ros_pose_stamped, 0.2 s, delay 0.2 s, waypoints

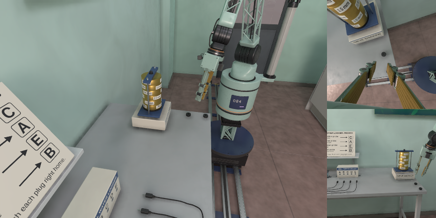R 492 -301 148, 18 -20 -96, -91 34 -25, 44. Base. Camera 1485 -329 701, -82 -16 -55, -19 98 0
pose: {position: {x: 0.4920, y: -0.3009, z: 0.1480}, orientation: {x: -0.557, y: 0.819, z: -0.137, w: 0.019}}
gripper: {position: 0.0443}
base: {forward: 0.0000, left: 0.0000, turn_left: 0.000}

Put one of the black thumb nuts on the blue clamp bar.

pose: {position: {x: 0.4902, y: -0.2640, z: 0.0977}, orientation: {x: -0.636, y: 0.771, z: -0.032, w: 0.001}}
base: {forward: 0.0008, left: -0.0001, turn_left: 0.000}
